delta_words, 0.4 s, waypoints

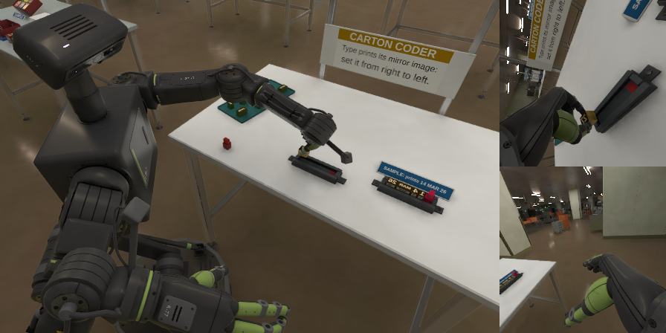R -13 441 184, 58 68 45, 74 -20 -64, 96, tips 15 -12 123, 21 106 124, 4 106 125, -13 107 122, -28 104 102. L 157 635 714, -37 89 28, -59 1 -80, 7, tips 16 -33 123, 16 -65 125, 6 -45 63, -10 -43 56, -22 -42 51. Base. Camera 705, -2 70 71, 100 3 0

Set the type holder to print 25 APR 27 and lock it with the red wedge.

R right 0 tipaway 0 L right 3 down 18 away 1 tipaway 1 cw 1 close 7t505463480i507539480m500500500r500500500l501501501 B500500500
